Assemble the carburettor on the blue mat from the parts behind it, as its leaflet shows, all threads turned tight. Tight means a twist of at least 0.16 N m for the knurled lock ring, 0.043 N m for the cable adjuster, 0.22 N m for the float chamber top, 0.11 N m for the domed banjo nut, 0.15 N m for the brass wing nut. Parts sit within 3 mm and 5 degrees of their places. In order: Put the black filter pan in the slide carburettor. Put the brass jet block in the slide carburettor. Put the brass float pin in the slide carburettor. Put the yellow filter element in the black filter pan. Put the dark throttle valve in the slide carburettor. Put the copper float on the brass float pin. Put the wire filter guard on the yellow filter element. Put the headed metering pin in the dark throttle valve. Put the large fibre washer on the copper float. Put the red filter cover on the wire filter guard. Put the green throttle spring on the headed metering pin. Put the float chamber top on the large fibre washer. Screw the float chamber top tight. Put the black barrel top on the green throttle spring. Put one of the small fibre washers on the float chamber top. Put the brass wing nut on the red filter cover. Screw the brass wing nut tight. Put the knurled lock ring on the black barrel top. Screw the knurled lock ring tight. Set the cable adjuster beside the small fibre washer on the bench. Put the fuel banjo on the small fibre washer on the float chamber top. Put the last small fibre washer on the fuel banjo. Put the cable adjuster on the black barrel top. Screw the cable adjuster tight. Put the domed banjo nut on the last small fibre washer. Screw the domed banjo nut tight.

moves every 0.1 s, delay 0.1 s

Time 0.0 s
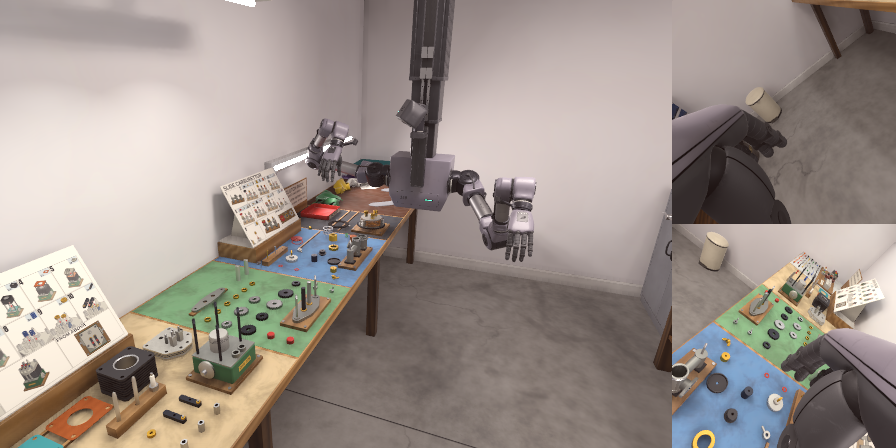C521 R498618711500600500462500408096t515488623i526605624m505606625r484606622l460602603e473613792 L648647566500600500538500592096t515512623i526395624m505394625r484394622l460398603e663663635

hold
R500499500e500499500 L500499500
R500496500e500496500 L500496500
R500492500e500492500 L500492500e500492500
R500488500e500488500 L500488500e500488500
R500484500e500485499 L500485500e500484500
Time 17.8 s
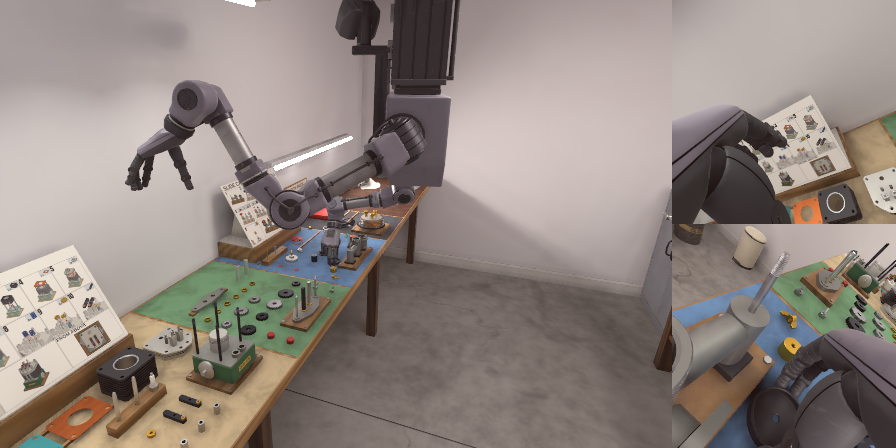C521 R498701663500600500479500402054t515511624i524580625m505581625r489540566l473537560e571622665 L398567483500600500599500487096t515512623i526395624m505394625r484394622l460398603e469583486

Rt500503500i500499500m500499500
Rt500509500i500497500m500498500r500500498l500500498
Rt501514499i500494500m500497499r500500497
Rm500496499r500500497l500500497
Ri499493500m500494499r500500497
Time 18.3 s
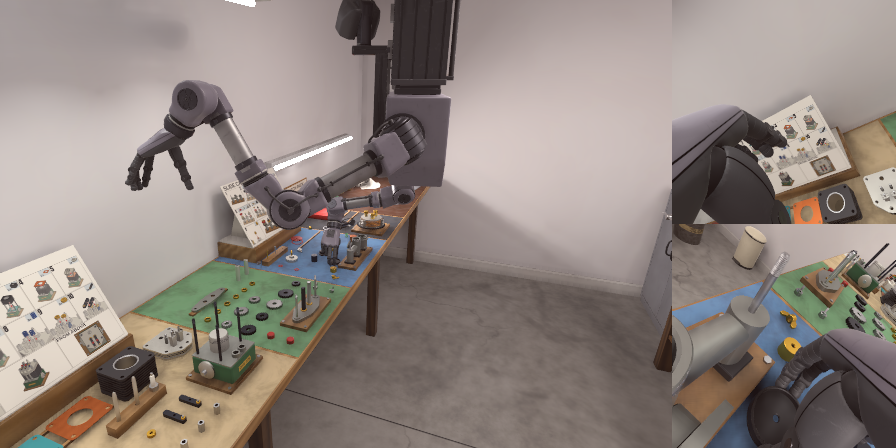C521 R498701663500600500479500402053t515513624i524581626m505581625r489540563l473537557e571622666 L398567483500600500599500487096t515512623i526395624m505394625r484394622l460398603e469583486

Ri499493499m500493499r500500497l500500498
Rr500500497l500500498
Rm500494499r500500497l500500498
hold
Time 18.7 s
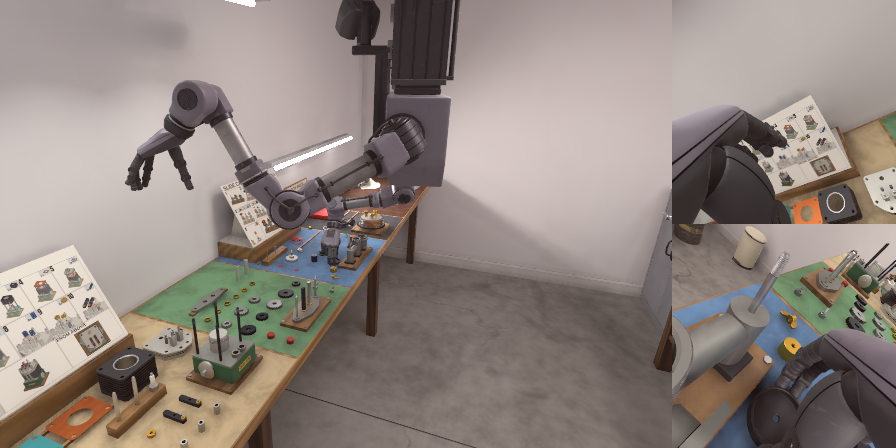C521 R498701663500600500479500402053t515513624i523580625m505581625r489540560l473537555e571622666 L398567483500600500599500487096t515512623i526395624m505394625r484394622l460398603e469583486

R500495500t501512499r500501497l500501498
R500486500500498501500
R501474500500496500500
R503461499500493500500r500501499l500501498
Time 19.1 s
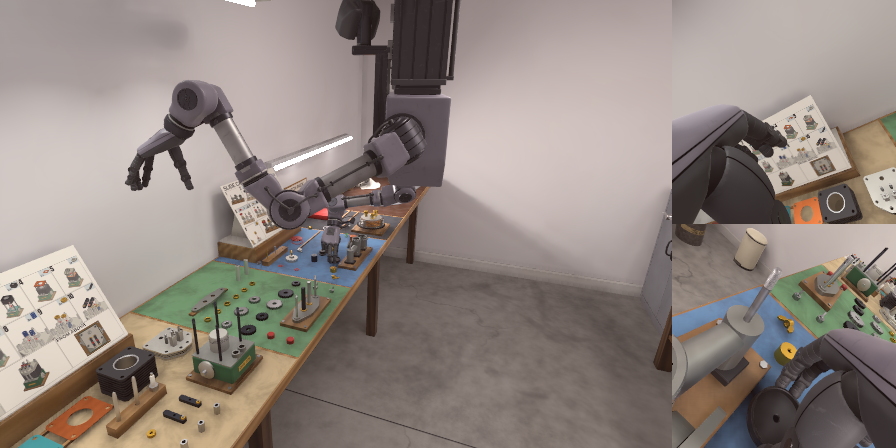C521 R498695663500600500481500402053t515513624i523580625m505581625r488541557l473538553e573620669 L398567483500600500599500487096t515512623i526395624m505394625r484394622l460398603e469583486

R507451497499489500500
R514444495499484500500
R523446492500480500500
R534457487500475499500
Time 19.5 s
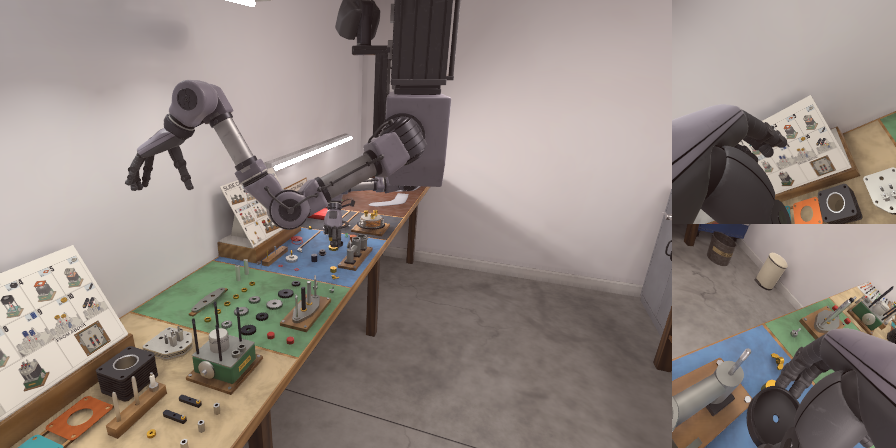C521 R504673661499600501503501400053t515513624i523580625m505581625r488542556l472539551e579607683 L398567483500600500599500487096t515512623i526395624m505394625r484394622l460398603e469583486

R535476485499477499500
R526497489499483499500
R515507494499490499500
R506506496
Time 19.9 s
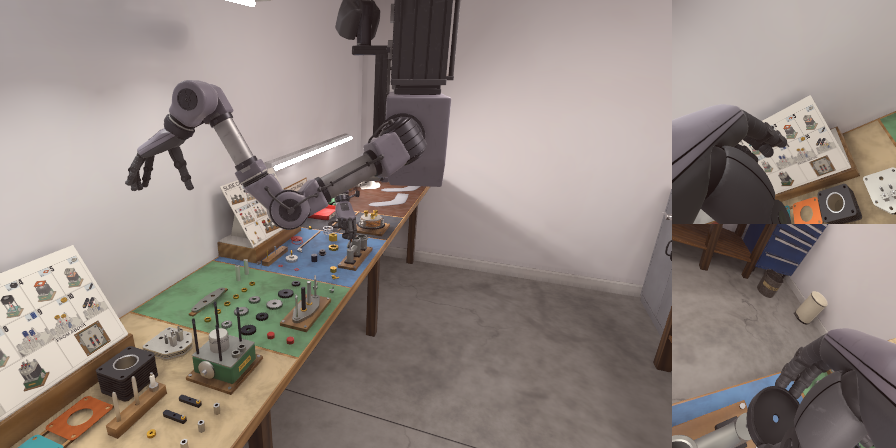C521 R515669656500600500529500404053t515513624i523580625m505581625r488542556l472539551e583604685 L398567483500600500599500487096t515512623i526395624m505394625r484394622l460398603e469584486

R501502500500499500500
hold
hold
R500503501
R500508501
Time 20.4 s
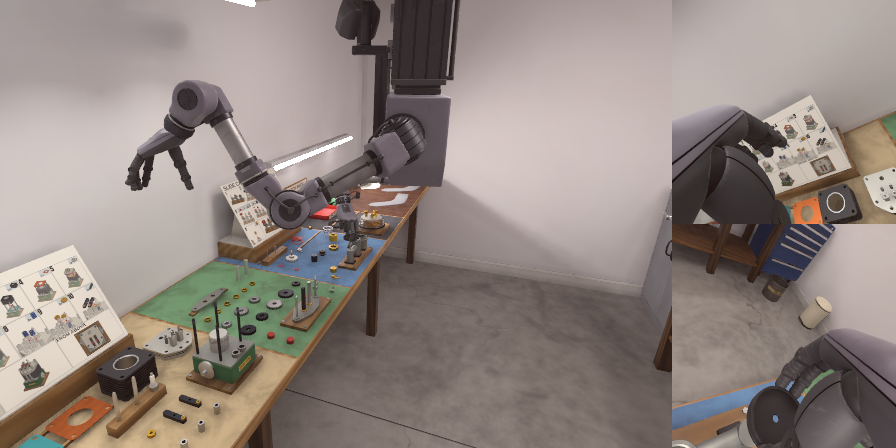C521 R515669656500600500530500405053t515513624i523580625m505581625r488542556l472539551e583605684 L398567483500600500599500487096t515512623i526395624m505394625r484394622l460398603e469583486

R500513500
R500516499
R501521500
R500521500t500510499i499493500m500494499r500501499l500501500
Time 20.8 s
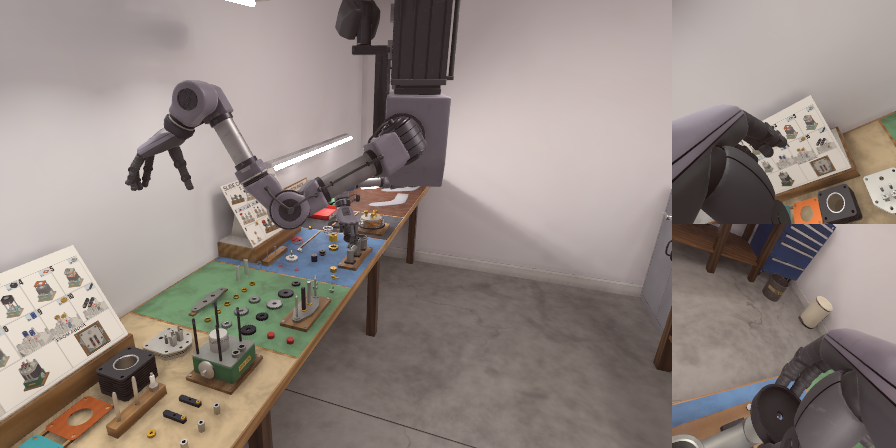C521 R515675656500600499530499405041t516521624i523576625m505577625r488542556l472539551e583611677 L398567483500600500599500487096t515512623i526395624m505394625r484394622l460398603e469584486

R499517501t500507499i500494500m500494500
R500513500t500506499i500495500
R500507500t500505499i500495499m500495499
Rt500505499i500495499m500495499
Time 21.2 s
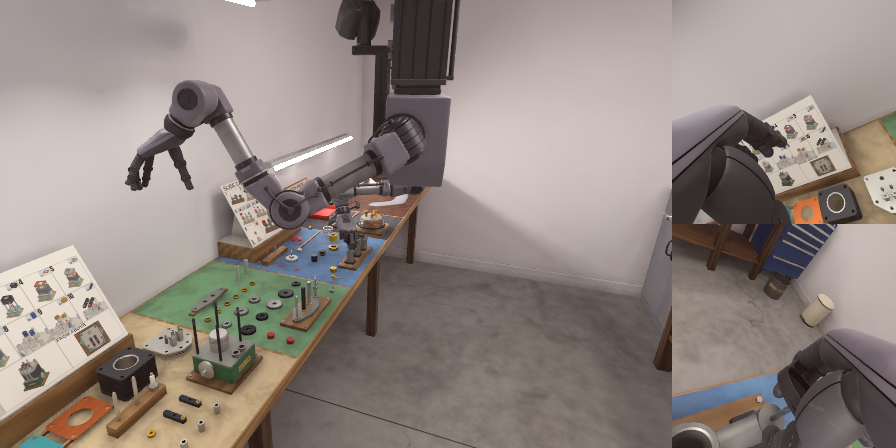C521 R516682656500600499530499405025t516529623i522569625m505570624r488543555l472540551e582615672 L398567483500600500599500487096t515512623i526395624m505394625r484394622l460398603e469584486

Ri500496500
Rt500503500i500497500m500497500
Rt500503500i500497500m500497500
Rt499493502i500503501m500503502r500498505l500499504
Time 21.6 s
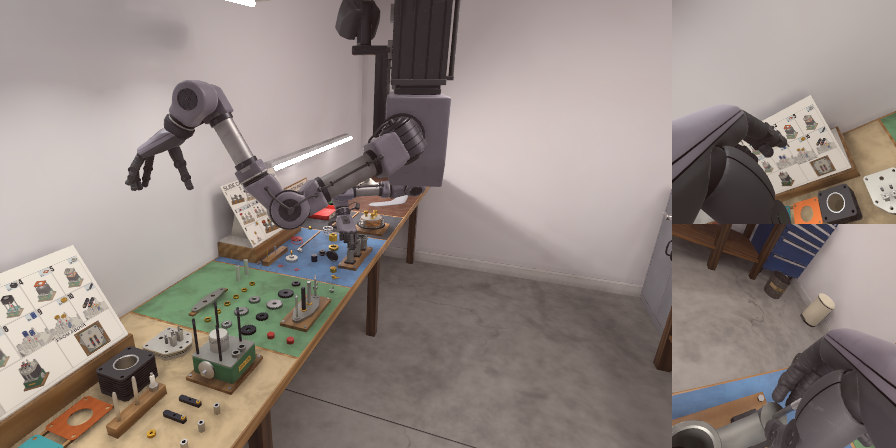C521 R515682656500600500530500405016t516534622i522564624m505565624r488543555l472540551e582615672 L398567483500600500599500487096t515512623i526395624m505394625r484394622l460398603e469583486

Rt499495502i500500501m500500502r500497511l501498508
Rt499499502i500498501m500498501
Rm500495500
Rt500504500i500495500m500495500
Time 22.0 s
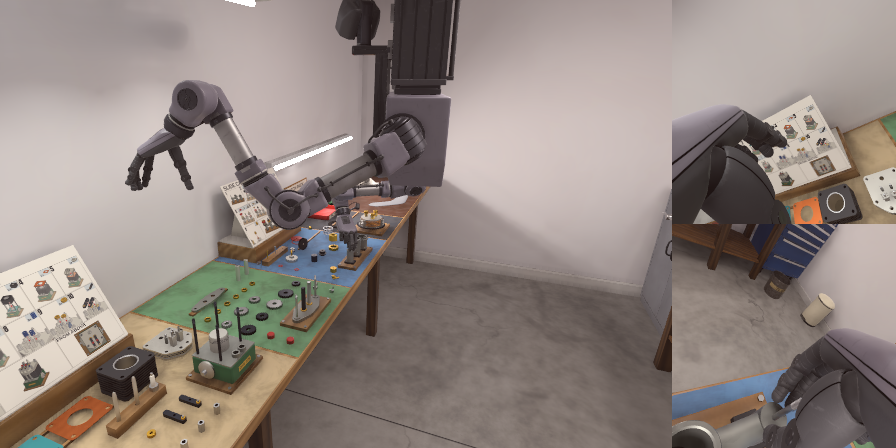C521 R515682656500600500530500405018t515531624i522563625m505564625r489540566l473538559e582615672 L398567483500600500599500487096t515512623i526395624m505394625r484394622l460398603e469583486

Rt500505500i500495500m500495500
Ri500495500m500495500
Rt500504500i500495500m500495500
Rt500504500i499495500m500495500
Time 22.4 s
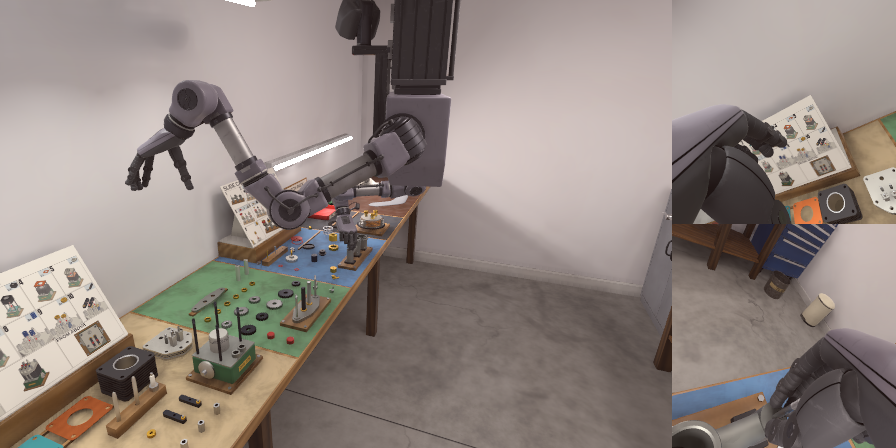C521 R515682656500600500530500405007t515536624i521558625m505558625r489540566l473538559e582615672 L398567483500600500599500487096t515512623i526395624m505394625r484394622l460398603e469583486

Rt500504500i499494500m500495500
Rt500504500m500495500
Rt500505500i500499499m500496500
R500499500t500501499i500498499m500500499
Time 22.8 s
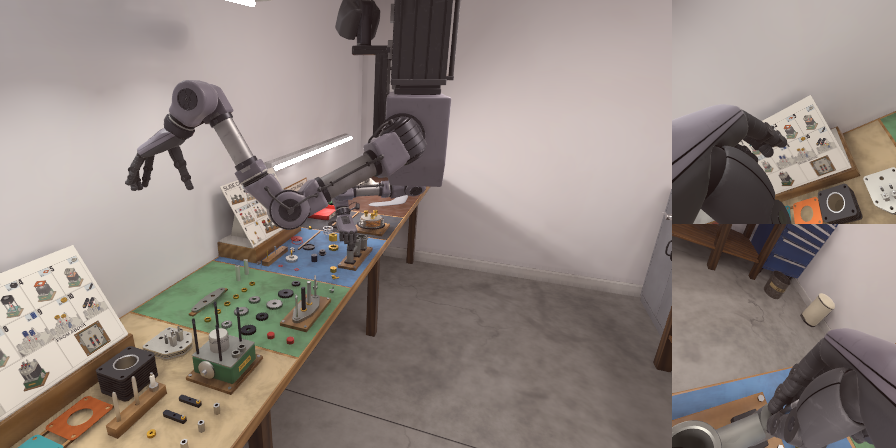C521 R515682656500600500530500405000t515539625i521553626m505552626r489540566l473538559e582615672 L398567483500600500599500487096t515512623i526395624m505394625r484394622l460398603e469583486

R498490501500502500500t500500499i500499500m500502500
R496478504500505500500t500499500i500500501
R487466513500510500500t500499500i500501500m500502500
R477459522500515500500t500498500i500499499m500502500
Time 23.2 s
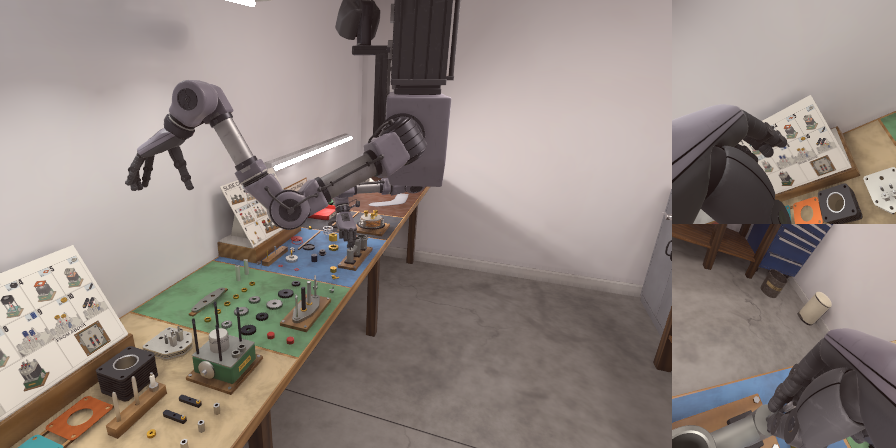C521 R515676657500600500525500403003t515539625i521559628m505553625r489540566l473538559e582607682 L398567483500600500599500487096t515512623i526395624m505394625r484394622l460398603e469583486

R463461534500520501500t500498500m500502500
R456471544500524500500t500496500i500496497m500504500
R452485547499526500500t500493500i501506499m500507500
R449496548500526500500t500491500i501509499m500509500
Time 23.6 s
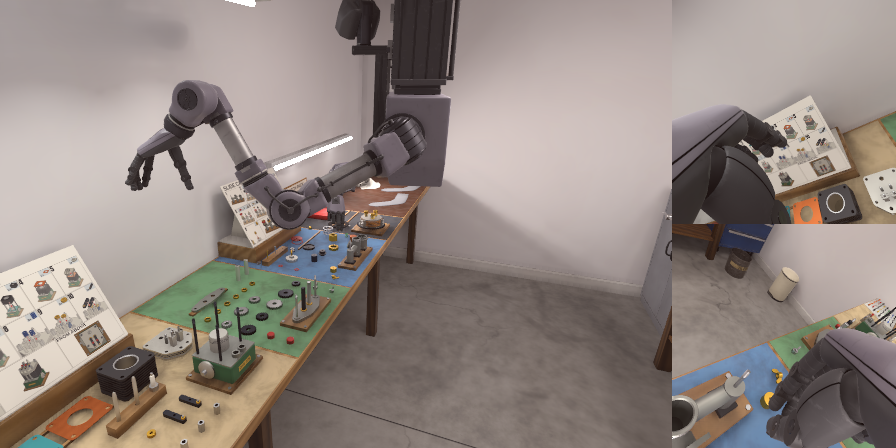C521 R499662672500600500495500400006t515536624i521557626m505557625r489540566l473538559e573591698 L398567483500600500599500487096t515512623i526395624m505394625r484394622l460398603e469583486

R450509547500526501500t500489500i501510500m500510500
R453520545500526501500t500489500i501510500m500511500
R457532542501524500500t500489500i501510500m500511500
R462543537501522500500t500489500i501511500m500511500
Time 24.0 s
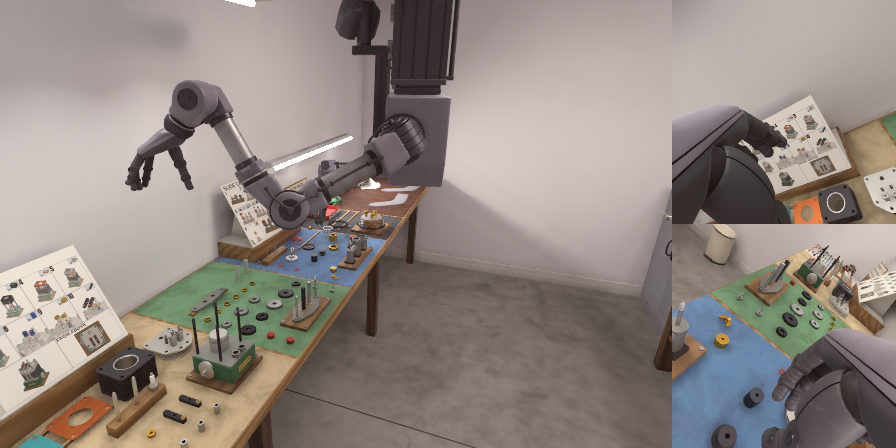C521 R479667692500600499458499409032t515523625i523570625m505570625r489540566l473538559e558604691 L398567483500600500599500487096t515512623i526395624m505394625r484394622l460398603e469584486

R470553527501519500500t500488500i501511500m500511500
R480557519502516500500t500488500i501511500m500511500
R489550509502512500500t500488500i501511500m500511500
R496535503502507500500i501509500m500509500
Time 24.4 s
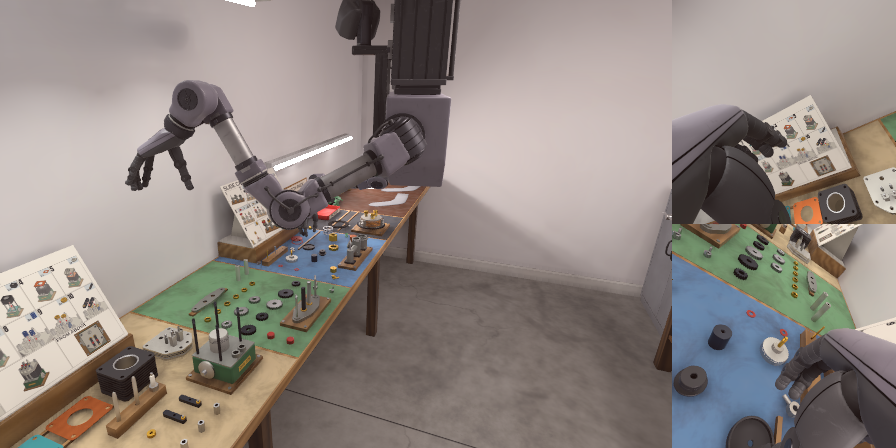C521 R468689703500600499436499423060t515509625i524584625m505584625r489540566l473538559e540612680 L398567483500600500599500487096t515512623i526395624m505394625r484394622l460398603e469584486

R500518501
R500507499
hold
hold
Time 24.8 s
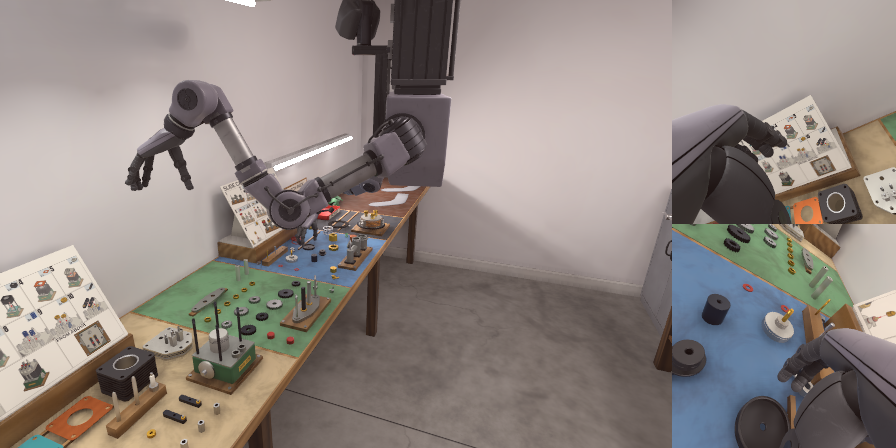C521 R467695703500600500433500426073t514503625i524591625m505591625r489540566l473538559e538613678 L398567483500600500599500487096t515512623i526395624m505394625r484394622l460398603e469584486

R500507501500500501500
R500515501
R500515500
R499510500
